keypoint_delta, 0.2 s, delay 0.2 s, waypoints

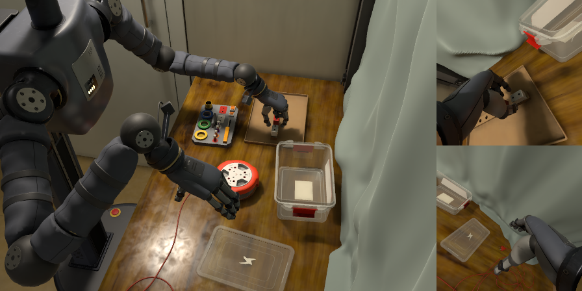R -52 740 561, 0 100 0, 98 0 -19, 96, tips 15 -12 123, 21 106 124, 4 106 125, -13 107 122, -28 104 102. L 164 1071 1143, 4 100 -1, -98 4 17, 19, tips 15 -23 125, 15 -71 126, 7 -43 74, -10 -40 66, -21 -39 60. Base. Camera 1123, -3 72 70, 100 4 0

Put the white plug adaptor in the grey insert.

R501500500 L500512500497499501506499500t500500500i500500500r500500500l500500500 B500500500
